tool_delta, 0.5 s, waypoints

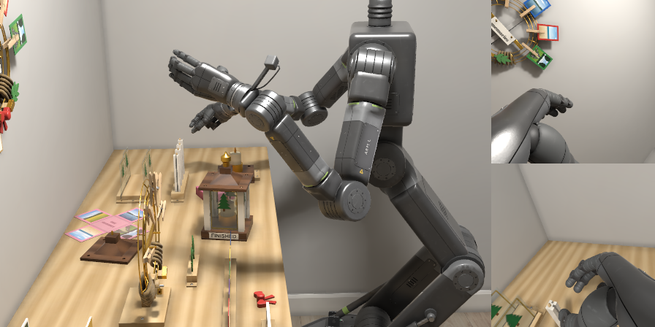R -178 572 2083, -74 67 -7, -9 0 100, 31, tips 15 25 124, 24 71 125, 7 71 125, -10 40 65, -22 39 59. L -114 260 1528, -36 -18 92, 85 36 40, 96, tips 15 12 123, 21 -106 124, 4 -106 125, -13 -107 122, -28 -104 102. Base. Camera 752, -1 32 95, 100 2 0

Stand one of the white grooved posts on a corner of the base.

R502499523495501505501t500498500i500500500m500500501r500500501l500500501 L500500500500500500500
